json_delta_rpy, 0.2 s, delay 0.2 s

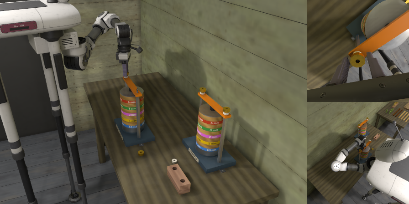R 455 -155 1080, 0 -1 -100, -56 -83 0, 40. Base. Camera -137 -1424 1673, 45 75 -49, 86 -52 0

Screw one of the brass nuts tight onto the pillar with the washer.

{"arm": {"rotation": {"roll": -0.1, "pitch": 0.2, "yaw": 22.8}}}
